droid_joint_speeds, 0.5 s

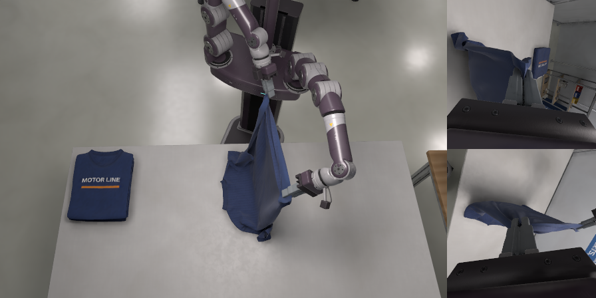R joints -62 -6 -10 137 -23 23 110, 258 110 493, 41 45 -79, 36 72 59, 4. L joints 27 51 -3 55 -132 -78 -21, 622 296 468, 39 -62 -68, 13 -70 71, 7. Torso joints 841. Base. Camera 1097 251 1732, -40 -16 -90, -36 93 -1

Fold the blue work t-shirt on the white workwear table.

[0.25, -0.14, 0.00, 0.12, 0.37, -0.05, -0.55, 0.97, -0.13, -0.03, 0.02, 0.03, 0.01, 0.10, 0.07, 0.97, 0.000, -0.023, 0.062, 0.002]
